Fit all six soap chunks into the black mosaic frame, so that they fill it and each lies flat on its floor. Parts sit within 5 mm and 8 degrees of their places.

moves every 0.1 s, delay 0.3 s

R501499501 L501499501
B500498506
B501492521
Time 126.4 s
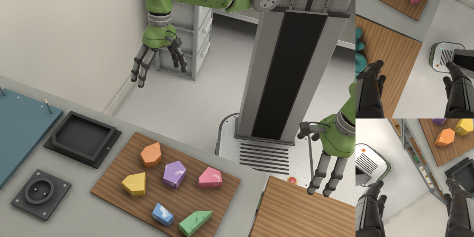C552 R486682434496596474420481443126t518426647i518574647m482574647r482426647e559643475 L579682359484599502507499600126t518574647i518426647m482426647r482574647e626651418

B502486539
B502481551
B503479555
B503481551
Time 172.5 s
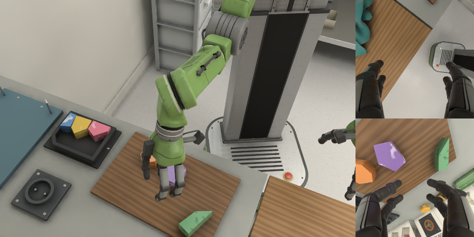C552 R490690347486595473546482413052t518466647i518534646m482534647r482466647e531648433 L595682356484599499485499599126t518574647i518426647m482426647r482574647e628650424

R512506491509495496500
R505503498504498498500
hold
R501500502
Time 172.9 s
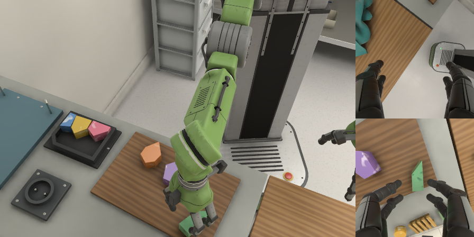C552 R505696332498600497563499422052t518466647i518534646m482534647r482466647e529635409 L595683356484599499485499599126t518574647i518426647m482426647r482574647e628651424

hold
hold
hold
hold
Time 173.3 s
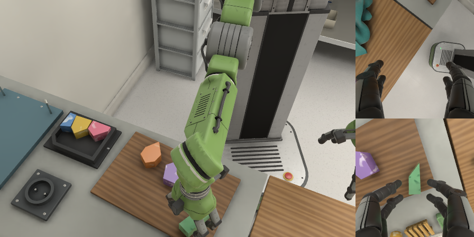C552 R506697332500600500564500423052t518466647i518534646m482534647r482466647e528633406 L595682356484599499485499599126t518574647i518426647m482426647r482574647e628651424

hold
hold
hold
R500503501t500503500i500497500m500497500r500503500
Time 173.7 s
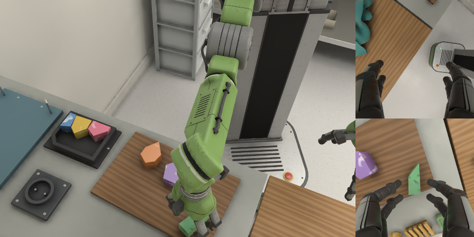C552 R506697332500600500564500423052t518466647i518534646m482534647r482466647e528633406 L595682356484599499485499599126t518574647i518426647m482426647r482574647e628650424

R500508501t500505500i500495500m500495500r500505500
R500511501t500505500m500495500r500505500
R500511501499501500500t500505500i500495500m500494500r500505500
R501508502t500505500i500495500m500494500r500505500
R501504502t500505500i500495500m500494500r500505500
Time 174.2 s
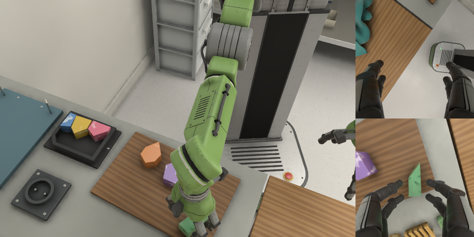C552 R506700332500600500564500423046t518469647i518531647m482531647r482469647e528634406 L595682356484599499485499599126t518574647i518426647m482426647r482574647e628650424

R501501501t500505500i500495500m500494500r500505500
Rt500505500i500495500m500494500r500505500
R501499501t500505500i500495500m500494500r500505500
Rt500505500i500495500m500499499r500501500
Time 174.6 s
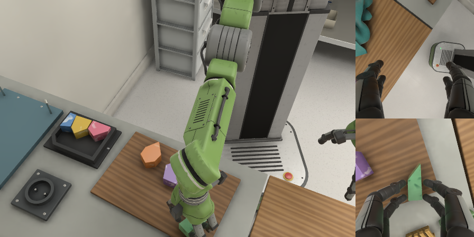C552 R506704332500600500563500423034t518475647i518525646m482524647r482474647e528635406 L595682356484599499485499599126t518574647i518426647m482426647r482574647e628650424

Rt500500499i500495500
R501498502t500504499i500495499m500492498r500507498
R501494501t500509497i500489496m500484496r500514496
R501487501t500514495i500483493m500479493r500520493
